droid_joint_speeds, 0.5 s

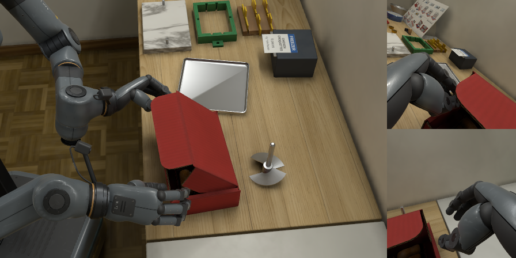R joints 12 59 -29 121 12 -34 98, 612 -169 981, 42 63 -65, 91 -32 27, 38, tips 17 20 124, 26 74 125, 6 74 124, -15 74 121. L joints 19 12 -54 103 -49 -105 150, 545 76 943, 87 -1 -48, -6 -100 -8, 1, tips 17 -36 124, 24 -55 126, 6 -52 124, -14 -59 120. Torso joints 631. Base. Camera 760 -611 1774, -14 60 -79, 98 22 -1

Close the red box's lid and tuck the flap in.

[1.37, 0.56, -0.86, -0.11, 1.53, 0.16, -1.49, 0.61, 0.000, 0.000, 0.000, 0.000, 0.000, 0.000, 0.000, 0.000, 0.000, 0.000, 0.000, 0.000, 0.00, 0.00, 0.00, 0.00, 0.00, 0.00, 0.00, 1.00, 0.000, 0.000, 0.000, 0.000, 0.000, 0.000, 0.000, -0.002, 0.003, 0.000, -0.002, 0.000, 0.000, 0.000, 0.000, 0.000]
